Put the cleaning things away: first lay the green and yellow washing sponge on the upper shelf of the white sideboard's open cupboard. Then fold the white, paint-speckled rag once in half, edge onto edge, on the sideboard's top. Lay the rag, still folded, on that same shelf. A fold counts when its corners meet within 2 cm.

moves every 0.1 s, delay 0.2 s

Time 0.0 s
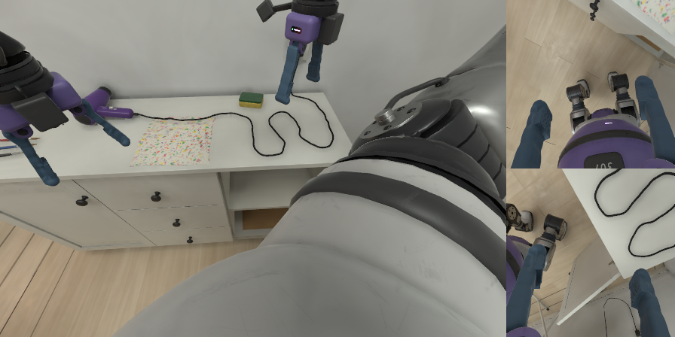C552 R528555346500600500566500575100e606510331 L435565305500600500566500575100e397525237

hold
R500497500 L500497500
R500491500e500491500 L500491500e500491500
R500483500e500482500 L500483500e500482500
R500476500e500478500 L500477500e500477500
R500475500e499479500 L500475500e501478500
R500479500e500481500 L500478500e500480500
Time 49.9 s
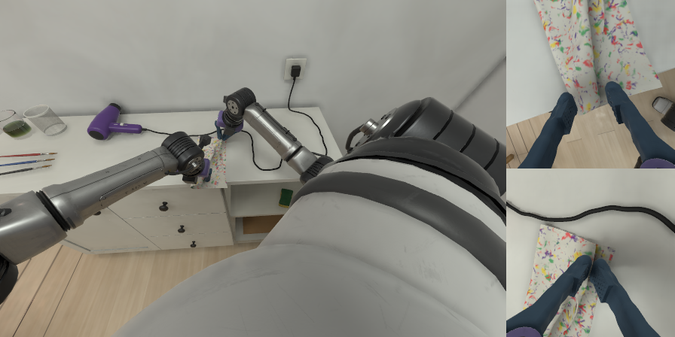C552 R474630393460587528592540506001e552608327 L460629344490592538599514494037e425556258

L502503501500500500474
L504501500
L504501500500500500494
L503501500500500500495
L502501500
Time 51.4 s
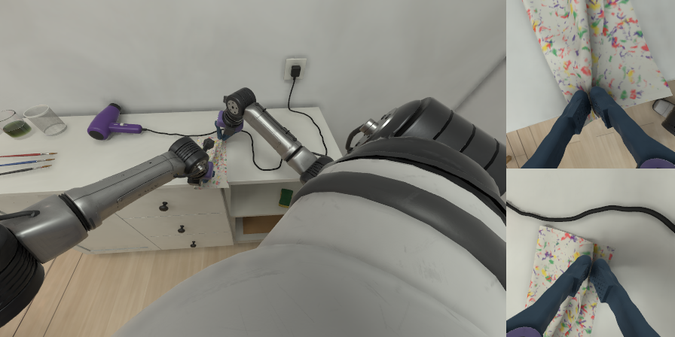C552 R474630393460587528592540506001e552608327 L462634346489592538599514494002e429559259

hold
hold
hold
hold
hold
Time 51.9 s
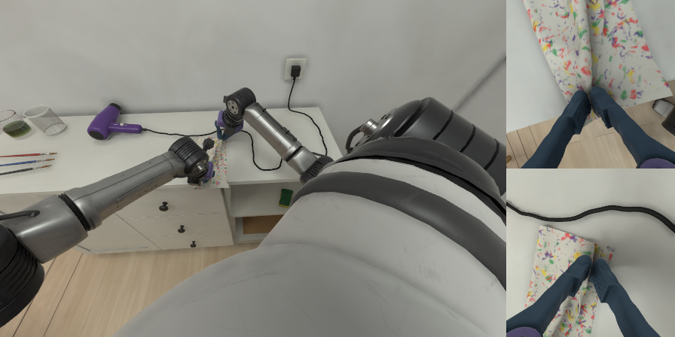C552 R474630393460587528592540506001e552608327 L462634346489592538599514494002e429559259

hold
hold
hold
hold
hold
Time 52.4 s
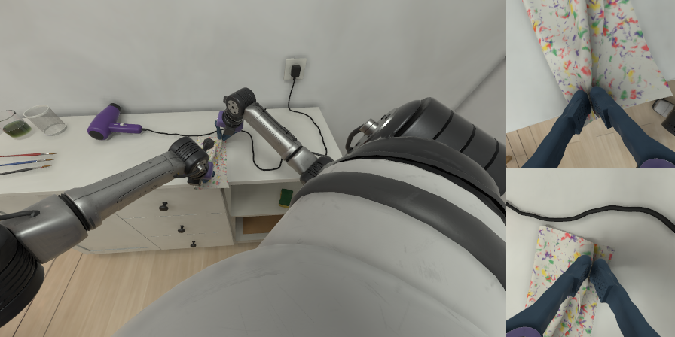C552 R474630393460587528592540506001e552608327 L462634346489592538599514494002e429559259

R499499500 L500494500500500497500
R499497500 L500487500500500495500
R499496500 L500485500500500494500
R499496500 L501486499500500493500
R499497499500499500500 L502486500500500492500
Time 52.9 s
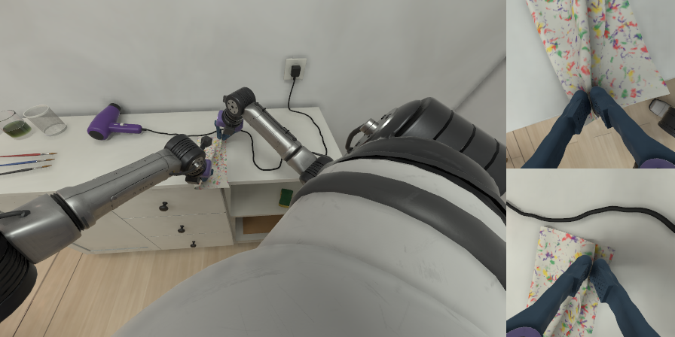C552 R473629393460587528592540506001e552608327 L462631346493592538599510494002e427558258

R499497499 L504486500500500490500
R499497500 L507486500499500489500
R499497500 L508487500499500488500
L508488501500500489500
L507488500500500490500
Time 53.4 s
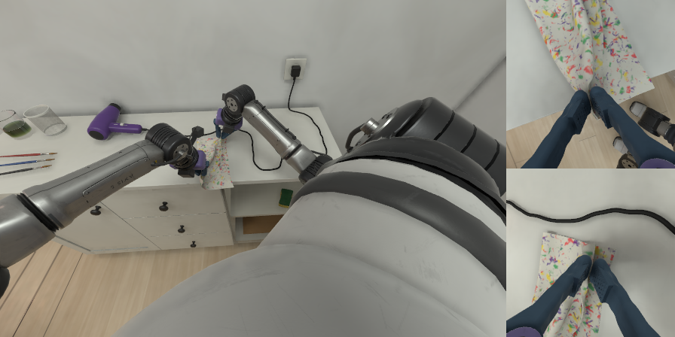C552 R473627393460587528591540507001e551608328 L464624346508592537600493494002e422557256

L504493500499501493500
L501498500
L501500500500500500500
hold
hold
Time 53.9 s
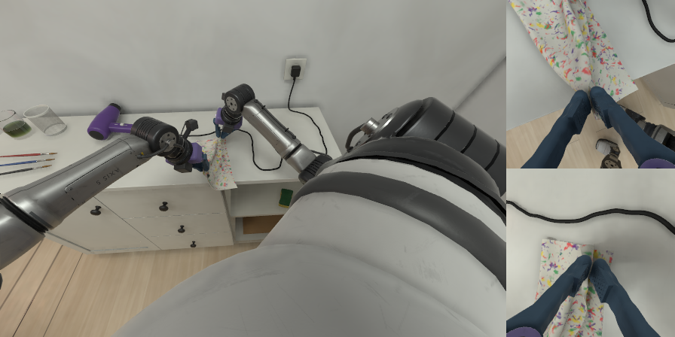C552 R473627393460587528591540507001e551607328 L466619346522591536598479494002e419558254

hold
hold
hold
hold
hold
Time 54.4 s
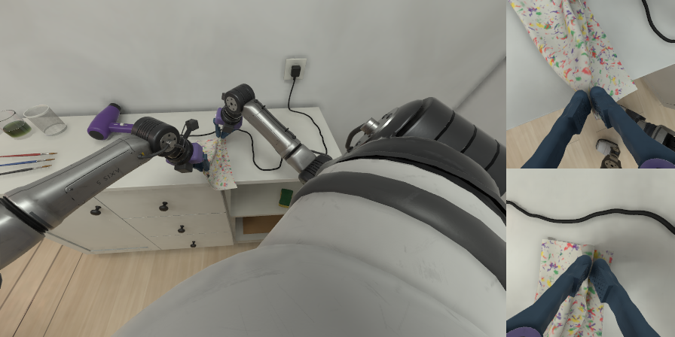C552 R473627393460587528591540507001e551607328 L466619346522591537598479494002e419558254

hold
hold
hold
hold
hold
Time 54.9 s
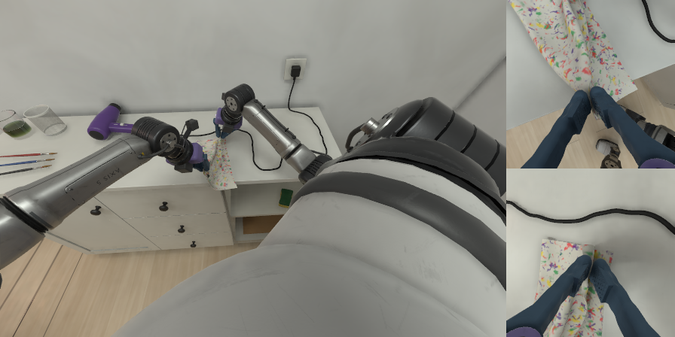C552 R473627393460587528591540507001e551607328 L466619346522591537598479494002e419558254

hold
hold
hold
hold
hold
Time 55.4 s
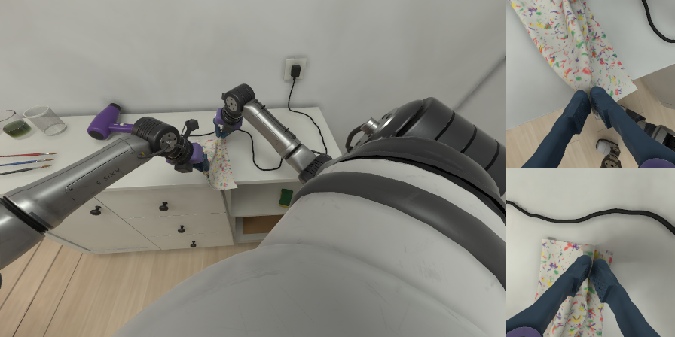C552 R473627393460587528591540507001e551607328 L466619346522591537598479494002e419558254

hold
hold
hold
hold
hold
hold
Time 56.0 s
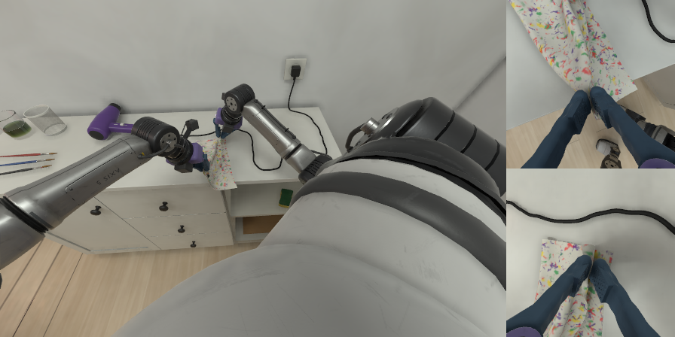C552 R473627393460587528591540507001e551607328 L466619346522591537598479494002e419558254

hold
hold
hold
hold
hold
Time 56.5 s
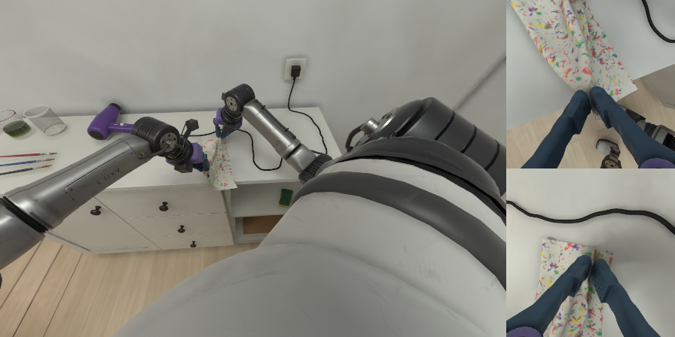C552 R473627393460587528591540507001e551607328 L466619346522591537598479494002e419558254

hold
R500504499 L496501501500500497500
R501508499 L492501501500500493500
R501510498 L490501501499500492500
R501509498 L491501501499500493500
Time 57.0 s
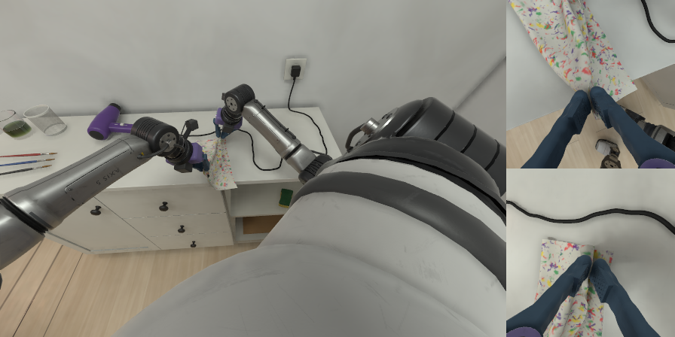C552 R473628393460587528591540507001e551608327 L465619346524590537597476494002e418560253

R501509498 L492501502500500493500
R501508498 L492501501500500493500
R501505499 L494501501500500495500
R501502500
hold
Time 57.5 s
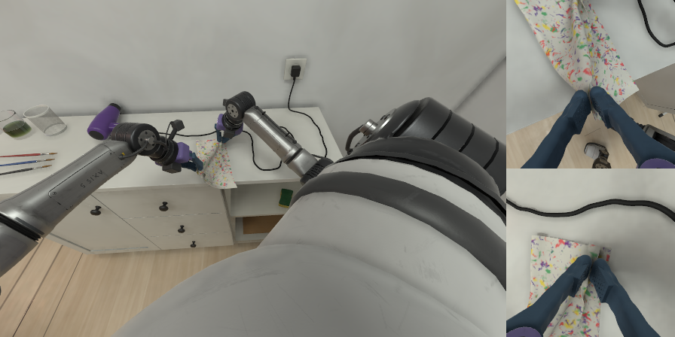C552 R473633391460587528591540507001e552609325 L461620347536586536593463495002e416563251

hold
hold
hold
hold
hold
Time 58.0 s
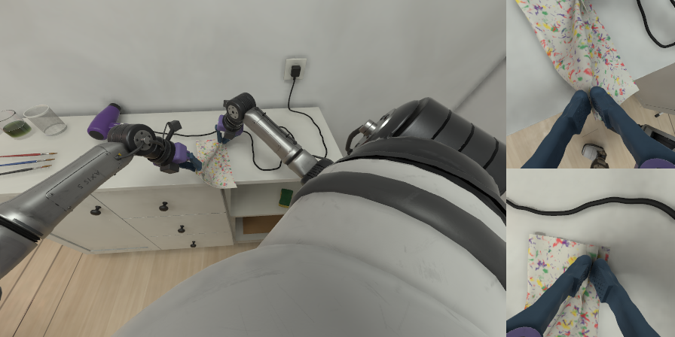C552 R473633392460587528591540507001e553609325 L460620347537586536592462494002e416563251

hold
hold
hold
hold
hold
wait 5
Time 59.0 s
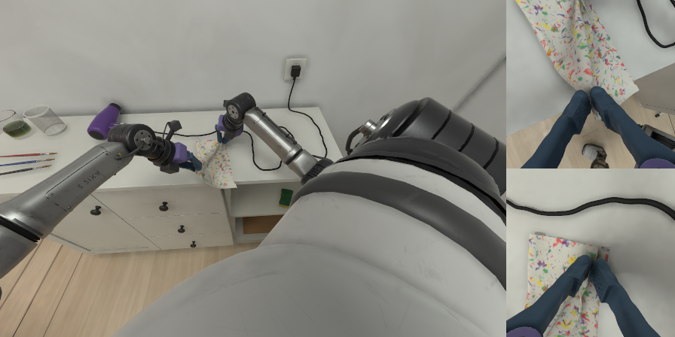C552 R473633392460587528591540507001e552609325 L460620347537586536592462494002e416563251

hold
hold
hold
hold
hold
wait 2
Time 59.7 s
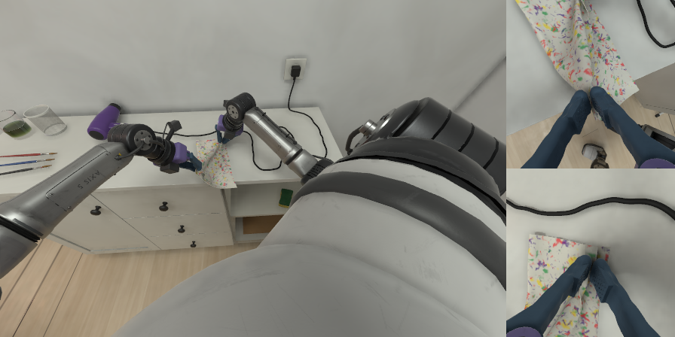C552 R473633392460587528591540507001e552609325 L460620347537586536592462494002e416563251

hold
hold
hold
hold
hold
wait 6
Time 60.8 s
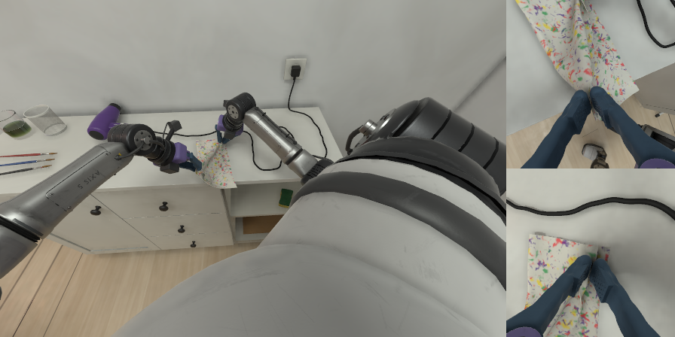C552 R473633392460587528591540507001e552609325 L460620347537586536592462494002e416563251

hold
hold
hold
hold
hold
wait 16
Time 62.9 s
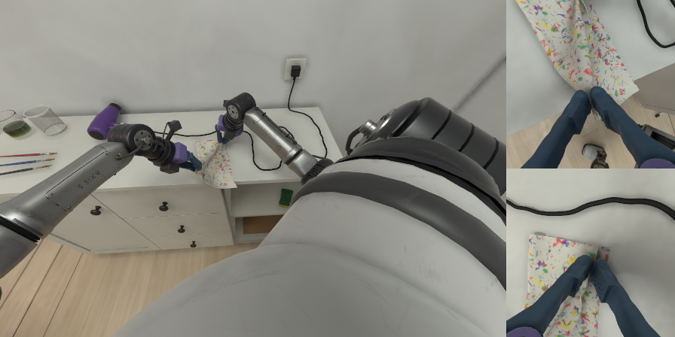C552 R473633392460587528591540507001e552609325 L460620347537586536592462494002e416563251

hold
hold
hold
hold
hold
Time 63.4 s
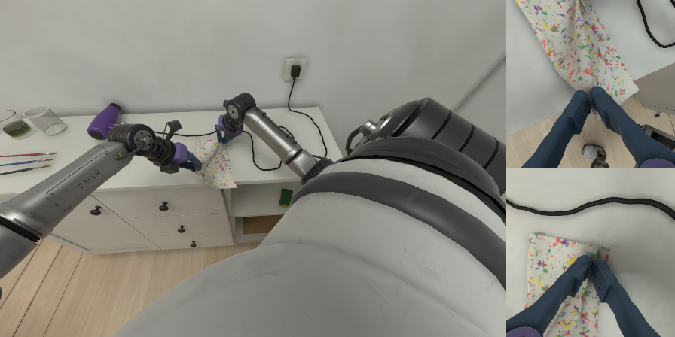C552 R473633392460587528591540507001e552609325 L460620347537586536592462494002e416563251

hold
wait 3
L500500500500500500528
hold
hold
hold
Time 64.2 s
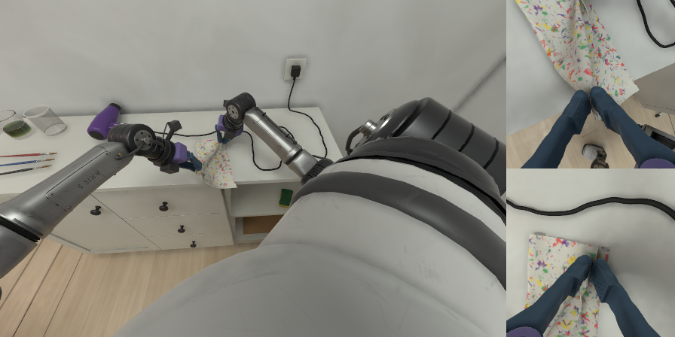C552 R473633392460587528591540507001e552609325 L460620347537586536592462494002e416563251

hold
hold
R497494498502500499500
R492482496506499497500
R488472493510498494500 L497495497502499503500
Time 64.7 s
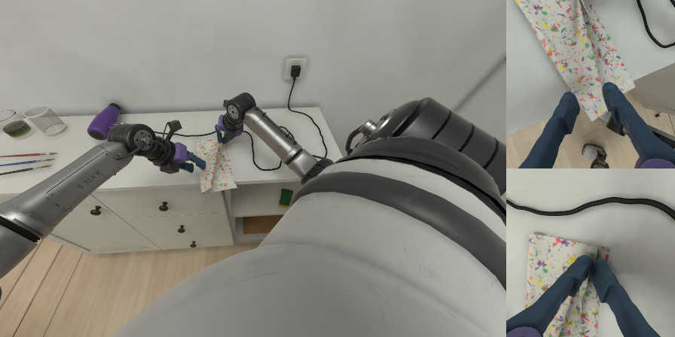C552 R473633392460587528591540507001e552609325 L460620347537586536592462494030e416563251

R486467492512498493500 L491488491505498507500
R484465492512497493500 L487484487508498509503
R484465491512497493500 L485485486511498509500e473493481
R484466491512498493500 L485489487513499508507e474496478
R484466491513499494500 L485492488514500507500
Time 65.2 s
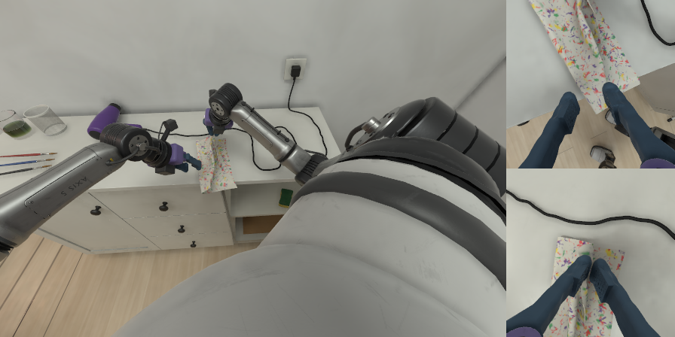C552 R467618388467585542594528517001e548607329 L457615343528586543596471494030e409559247

R484465491514501496500 L486494488514500506504
R484465490515502497500 L486495488514500506500
R483466489516503498500 L486495488514500506505
R483466489516504498500e478490507 L486495487514500506500
R483465489516504498500e477489508 L486495488514499506504
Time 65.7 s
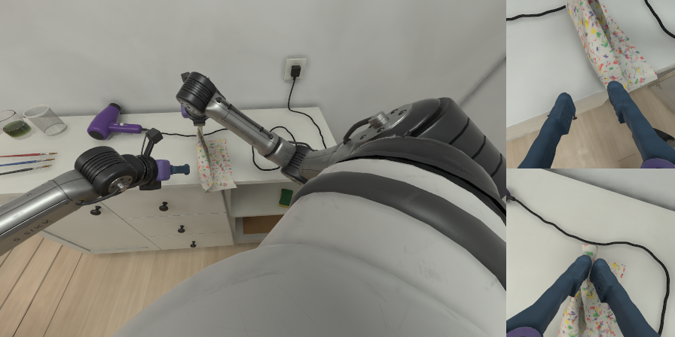C552 R457597382476572565597512522001e535602334 L448610336516573566599488489045e395560232

R483465489516503499500e476489506 L487495489513499506500
R483466489515503499500e476488504 L490496492510500504500
R484466489515504499500e476486504 L495498497505500502500
R486470490514503499500
R489477493511502498500
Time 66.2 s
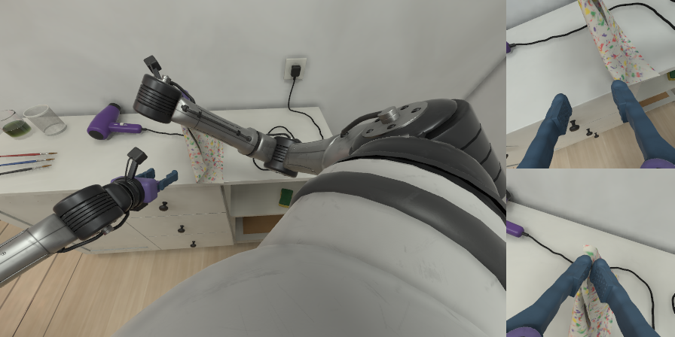C552 R449580377482552584598505518001e524597337 L442608330509558581599500489050e390566221

R493486495507501499500
hold
R500499500
hold
hold
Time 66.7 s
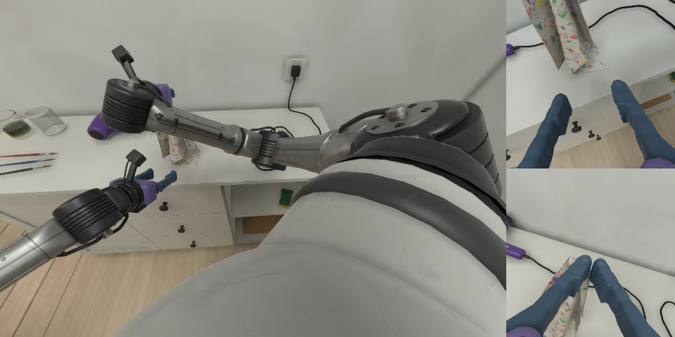C552 R444569373486537592599500515001e517593338 L442608330509558581599500489050e391567221

hold
hold
hold
hold
hold
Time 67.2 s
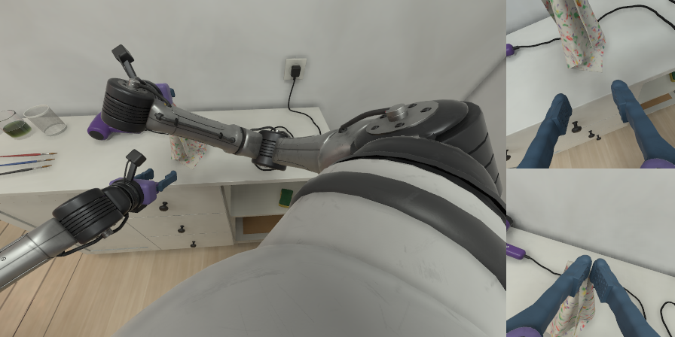C552 R444569373486537592599500515001e517593338 L442608330509558581599500489050e391567221

hold
hold
hold
hold
hold
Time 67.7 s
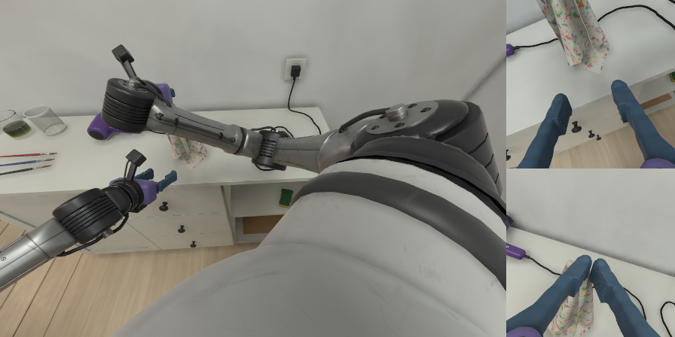C552 R444569373486537592599500515001e517593338 L442608330509558581599500489050e391567221

hold
hold
hold
hold
hold
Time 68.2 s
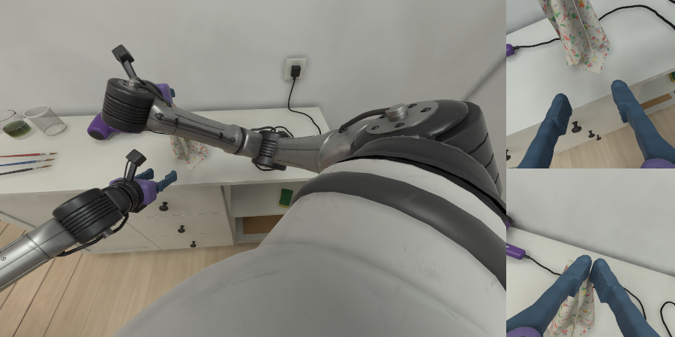C552 R444569373486537592599500515001e517593338 L442608330509558581599500489050e391567221

hold
hold
hold
hold
hold
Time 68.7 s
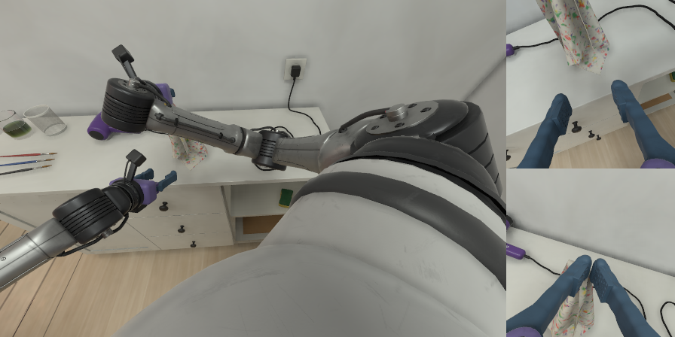C552 R444569373486537592599500515001e517593338 L442608330509558581599500489050e391567221

hold
hold
hold
hold
hold
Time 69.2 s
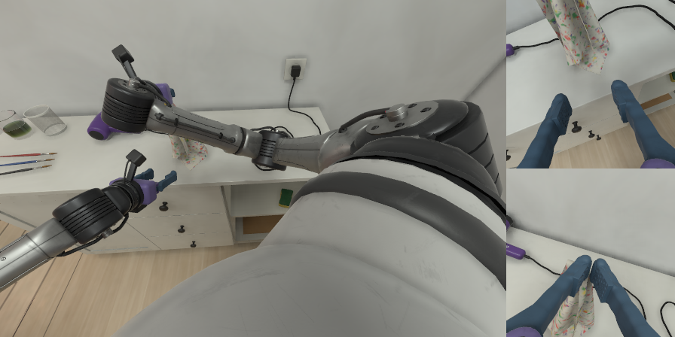C552 R444569373486537592599500515001e517593338 L442608330509558581599500489050e391567221

hold
hold
hold
hold
hold
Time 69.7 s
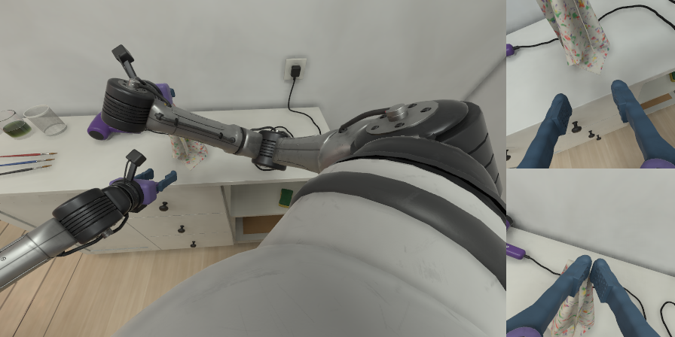C552 R444569373486537592599500515001e517593338 L442608330509558581599500489050e391567221

hold
hold
hold
hold
hold
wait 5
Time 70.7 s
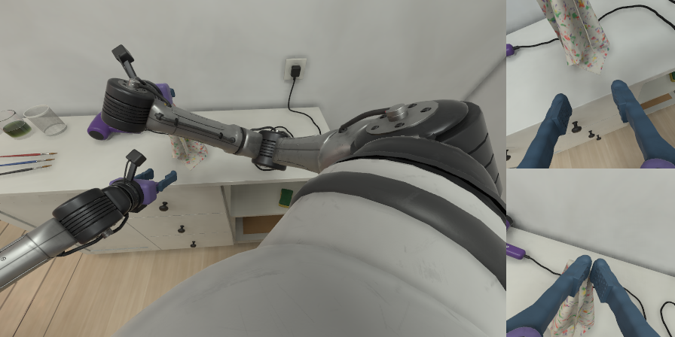C552 R444569373486537592599500515001e517593338 L442608330509558581599500489050e391567221

hold
hold
hold
hold
hold
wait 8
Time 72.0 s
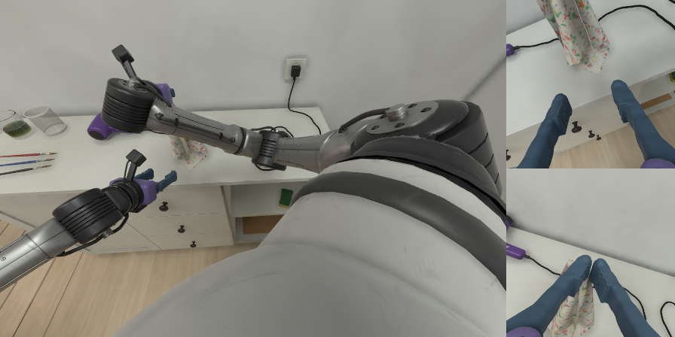C552 R444569373486537592599500515001e517593338 L442608330509558581599500489050e391567221

hold
hold
hold
hold
hold
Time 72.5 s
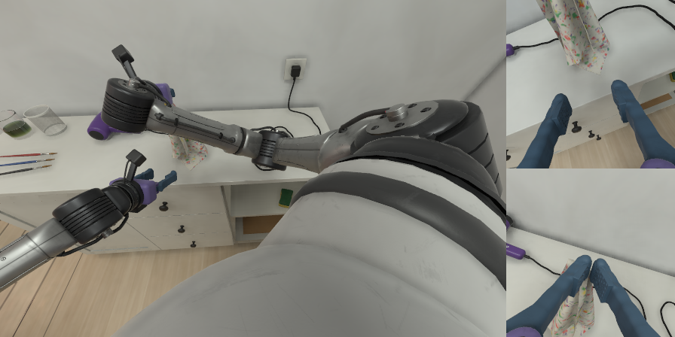C552 R444569373486537592599500515001e517593338 L442608330509558581599500489050e391567221

hold
hold
hold
hold
hold
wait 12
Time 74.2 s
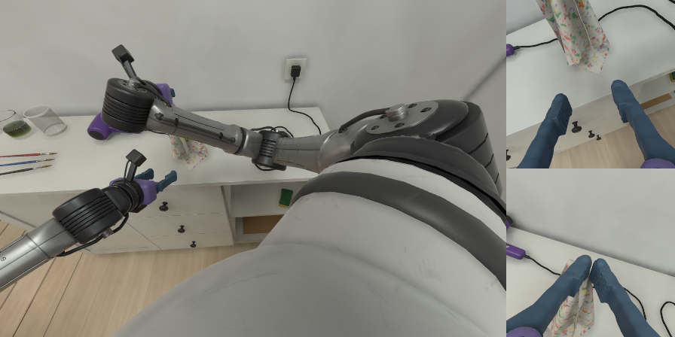C552 R444569373486537592599500515001e517593338 L442608330509558581599500489050e391567221

hold
hold
hold
L503502511501500500493
L506504524501500500482
L509507534501501500500
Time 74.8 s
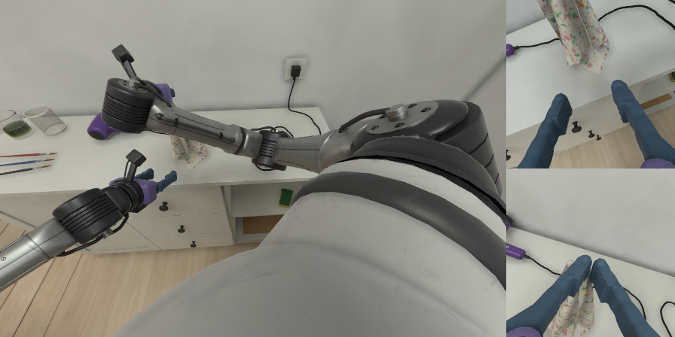C552 R444569373486537592599500515001e517593338 L442608330509558581599500489050e391567221

L510508538502500500486
L510508537502500499500
L509507532
L506506524501500500500
L504506518
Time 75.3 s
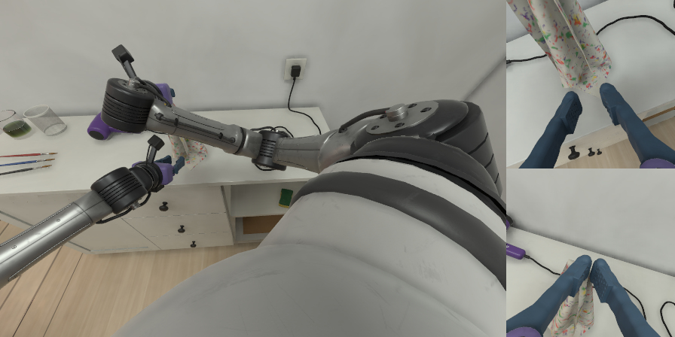C552 R444569373486537592599500515001e517593338 L446612348510555583599500488024e400569234

L502508514
L502508513
L502509513
L501509512
L501508512
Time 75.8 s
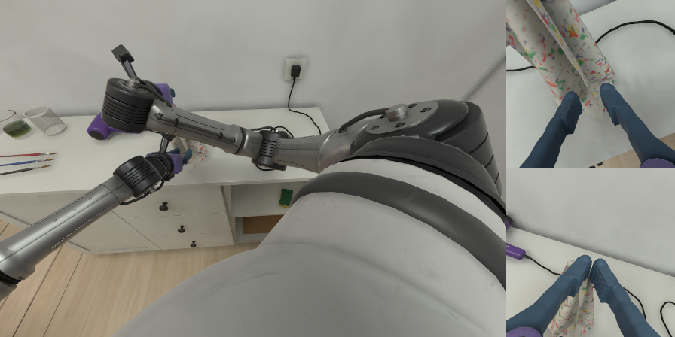C552 R444569373486537592599500515001e517593338 L449616359510555583599500488024e410569243

L501507511
L501504507
hold
hold
L500500500500500500476
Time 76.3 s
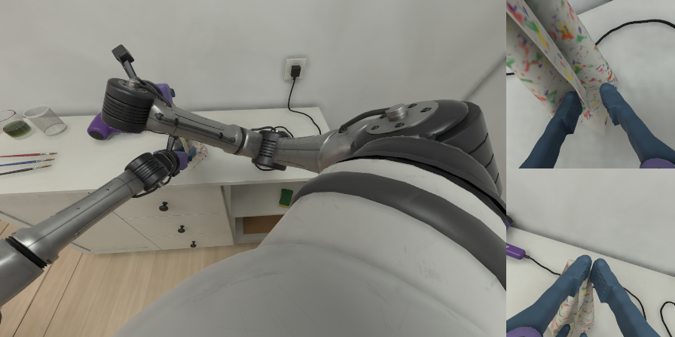C552 R444569373486537592599500515001e517593338 L449620364510555583599500488024e414569247

hold
hold
hold
hold
hold
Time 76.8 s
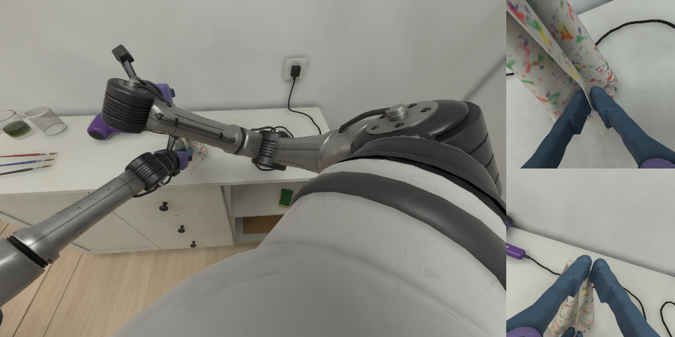C552 R444569373486537592599500515001e517593338 L449620364510555583599500488002e414569247

hold
hold
hold
hold
hold
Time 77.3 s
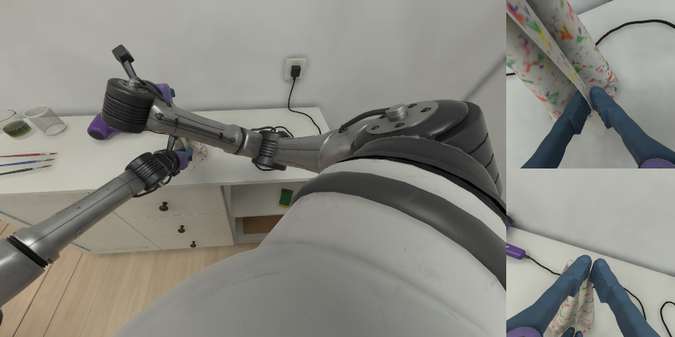C552 R444569373486537592599500515001e517593338 L449620364510555583599500488002e414569247

hold
hold
hold
hold
hold
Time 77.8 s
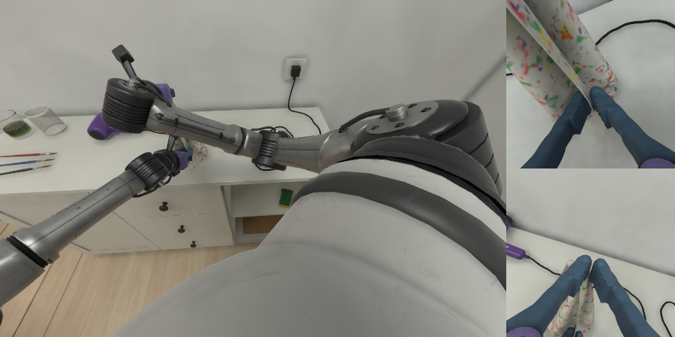C552 R444569373486537592599500515001e517593338 L449620364510555583599500488002e414569247

hold
hold
hold
hold
hold
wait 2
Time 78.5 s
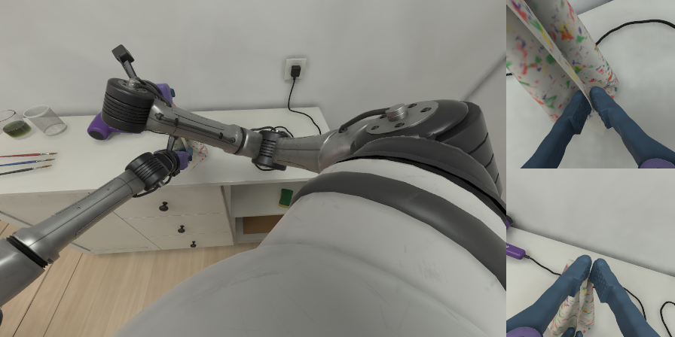C552 R444569373486537592599500515001e517593338 L449620364510555583599500488002e414569247

hold
hold
hold
hold
hold
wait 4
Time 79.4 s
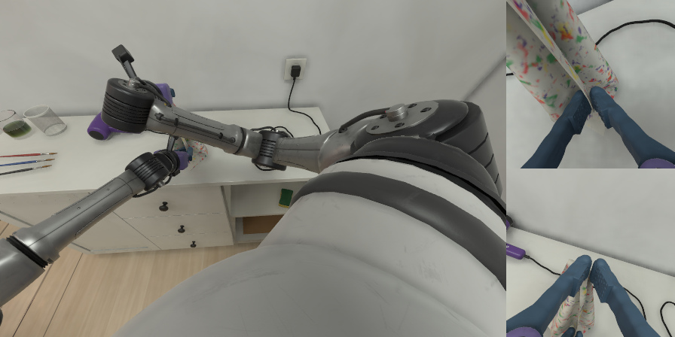C552 R444569373486537592599500515001e517593338 L449620364510555583599500488002e414569247

hold
hold
hold
hold
hold
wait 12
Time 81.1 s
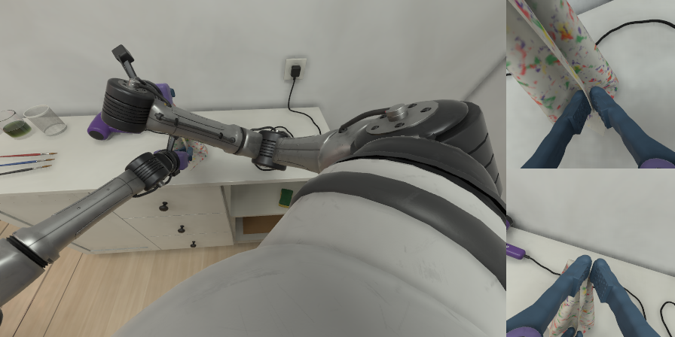C552 R444569373486537592599500515001e517593338 L449620364510555583599500488002e414569247

hold
hold
hold
hold
hold
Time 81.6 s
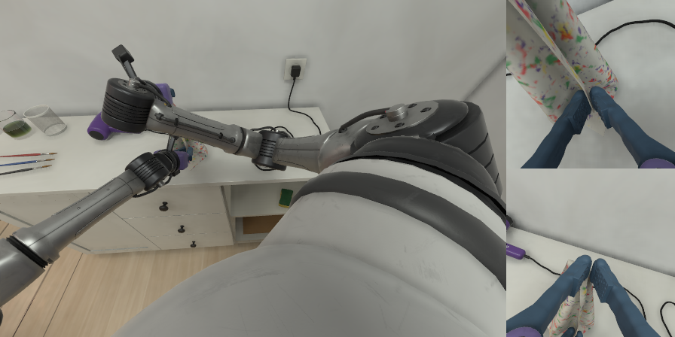C552 R444569373486537592599500515001e517593338 L449620364510555583599500488002e414569247

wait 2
R503501503497500501500 L501496495497499499500
R507501506495500503500 L502490490494499499500
R510501509494500505500 L502486487492499499500
R511502510492499505500 L503485485491498498500
R512503511491499506500 L504483483490498497500
R512502512491499507500 L505480482489498497500
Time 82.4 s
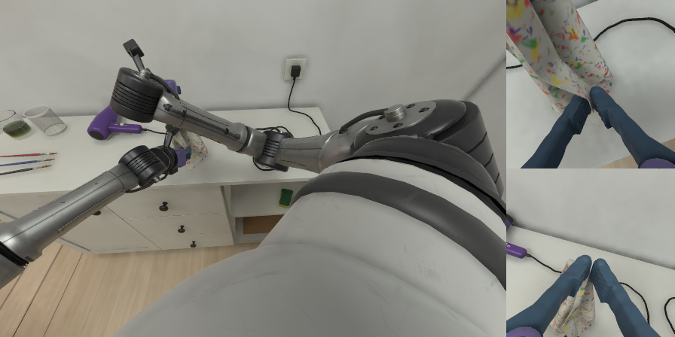C552 R447570376484543589599507515001e519593338 L450615360509562578599497490002e411565247

R513502512490499507500 L507478482487498497500
R514502512489499507500 L508478482486498498500
R514502512489498507500 L509476483487498497500
R513503511489498507500e510502502 L510474485488498497500
R512502509490498506500 L511473487488499497500
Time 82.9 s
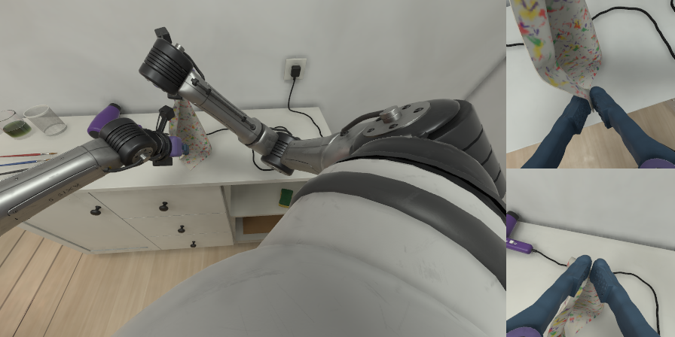C552 R454571382475557578596522514001e524596338 L453604350510577563600491496002e407553247

R511502508490498505500 L513473489489499496500
R511502507491498505500 L514473491490499496500
R510502506491498505500 L514473493491499497500
R509501505492498504500 L514475495491499497500
R507502505492498504500 L513476496492499497500
